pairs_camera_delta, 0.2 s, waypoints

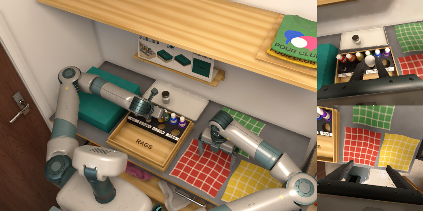R 243 227 1366, 7 64 77, 86 35 -37, 128. L 9 36 1602, 35 13 93, 86 35 -37, 37. Base. Camera 1404, -7 -64 -77

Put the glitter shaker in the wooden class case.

R: position x=+0 y=+0 z=+0 | L: position x=+0 y=+19 z=+21 rotation rx=-0.1 ry=-0.1 rz=+0.1 grip=-2 | base forward=+0 left=+0 turn_left=+0.0
